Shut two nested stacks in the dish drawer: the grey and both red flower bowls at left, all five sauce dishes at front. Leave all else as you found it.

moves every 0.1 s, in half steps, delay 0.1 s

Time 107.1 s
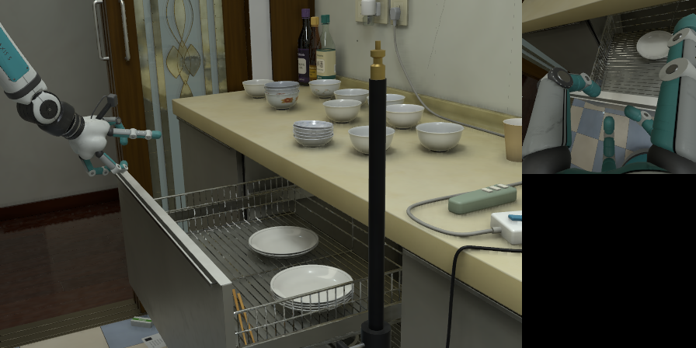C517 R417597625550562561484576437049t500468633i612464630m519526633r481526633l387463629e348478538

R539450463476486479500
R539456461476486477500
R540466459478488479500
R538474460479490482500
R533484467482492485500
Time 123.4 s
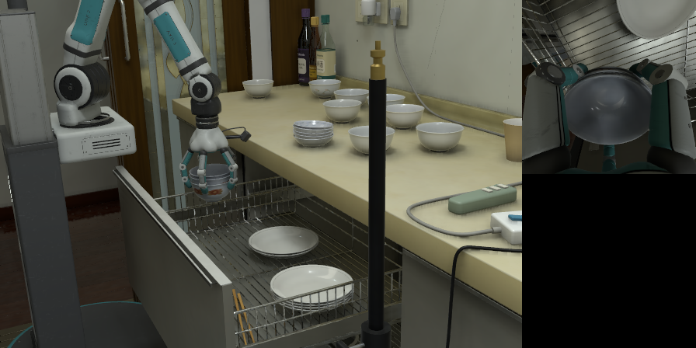C517 R464633664500600500424500435101t500439646i557481646m534546647r467546647l445482646e411482679

R500584494
R499582497
R498568499m479470490l535510491
R497552501499500497500
R497536501
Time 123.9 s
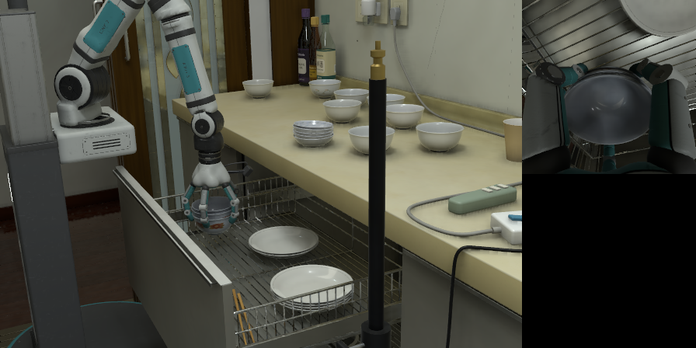C517 R464654663499600500423500436101t500439646i557481646m534546647r467546647l445482646e432494672

R498524499
R500512500
R500504500
hold
hold
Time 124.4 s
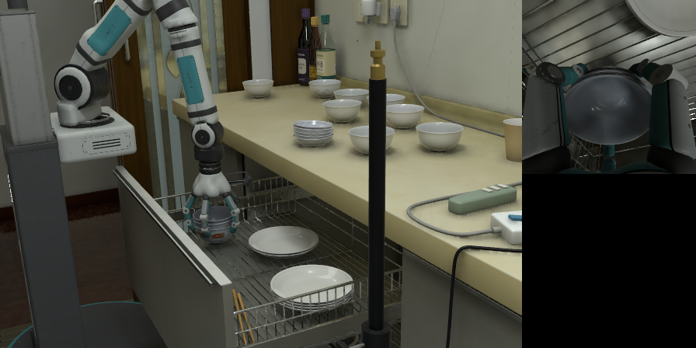C517 R464660663500600500423500437101t500439646i557481646m534546647r467546647l445482646e437499671

R497500501t500517498i471507494m484477494r515478494l527508494
Rt500506500i490502499m494492499r505492499l510503499
Rt500499500i500500501m500500501r500500501l500500501
Ri500500501m500501500r500501500l499500500
Ri500500501r500501500
Rt500501500i500500499m500500499r499500500l499500500
Rt500498500i502499499m501502500r498502500l498499500
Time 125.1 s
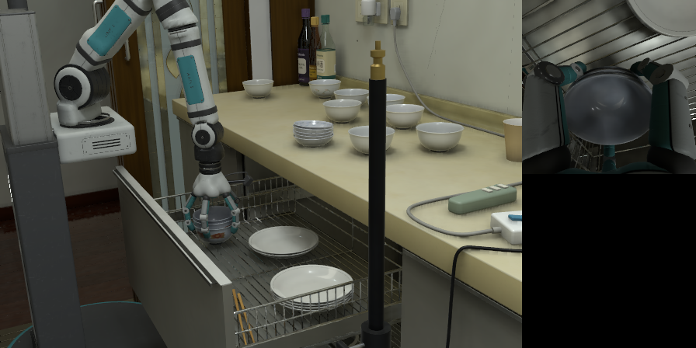C517 R464660663500600500423500437106t500436646i559480647m536548647r466548647l443481647e438499671

Rt500494500i505498499m505507500r494507500l492497500
R498498499t500490500i509497500m507510500r493510500l490497500
Rt500491500i508498500m506509500r493509499l490497500
Rt500496500m503505500
Rt500501500
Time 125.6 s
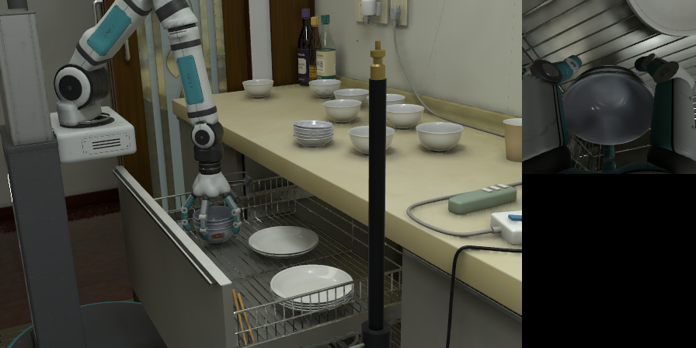C517 R464660663500600500423500437129t500426646i568478646m542558647r458557647l433478647e438499671

Rt500501500r499501500
Rt500501500
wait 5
R499500502
hold
hold
hold
R498476499
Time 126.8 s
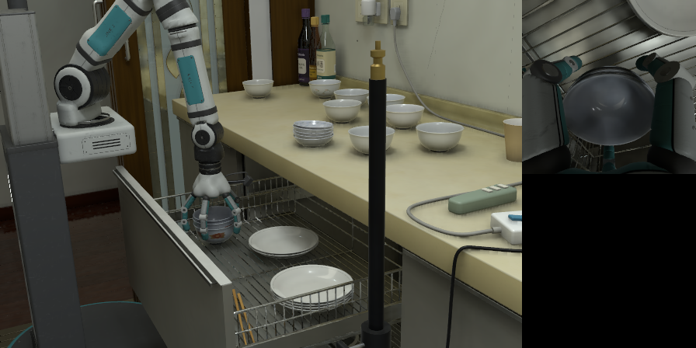C517 R464660664500600500423500437130t500427646i569478646m543559647r457559646l431477647e438499671

R498452499
R498430499
R498416499t500502500i498501500m499499500r501498500l501500500
R499408491t500503500i496501500m498498500r502497500l503501500
R498406482t500507501i490503501m494492501r506492501l509503501
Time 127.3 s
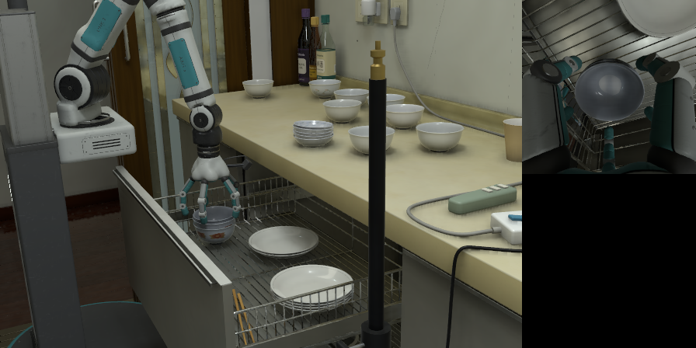C517 R464646663500600500423500437129t500428646i569478646m543559647r457559646l431477647e426490674

R498404470500502500500t500501500i499500500m499499500r501499500l501501500
R503400463499504497500i502499500
R513400460
R524400464499500497500
R542406473497494497500
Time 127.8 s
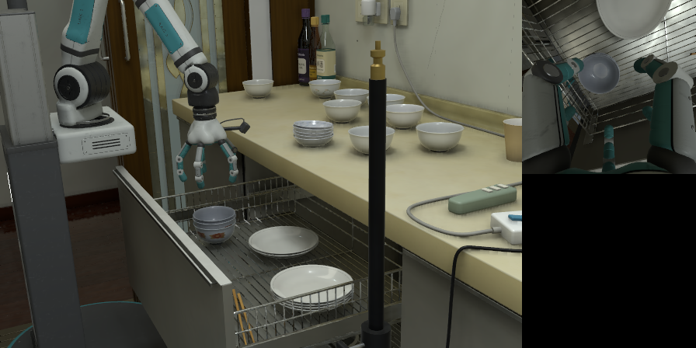C517 R465620655502600499422501438123t500430646i566478647m540556647r459556647l434479647e403479679

R558414483497490497500
R575424494498488495500
R585430501498486495500
R590436505498484495500
R590440505500484496500
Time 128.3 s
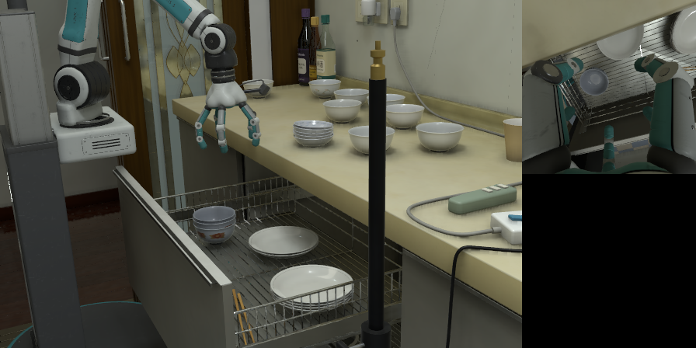C517 R482597652506600497428503431124t500430646i566478647m541557647r459556646l433479647e398478681

R593446509499484497500
R598454513498482499500
R603466517500482500500
R604478519501482503500
R601492522502480507500
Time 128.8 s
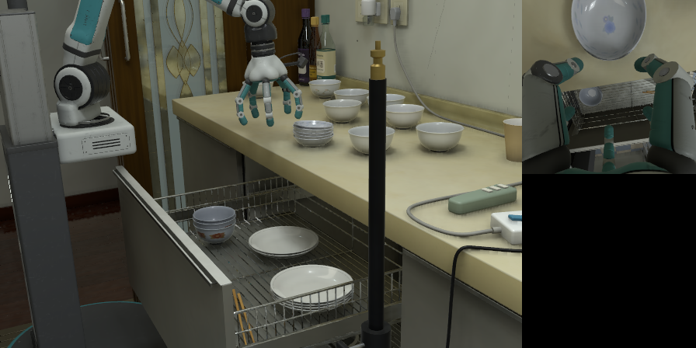C517 R508584655508600498440503420124t500430646i566478647m541557647r459556646l433479647e412482680

R595504526503480510500
R576510524502486507500
R553510518502490505500
R527504508501494503500
R509500503
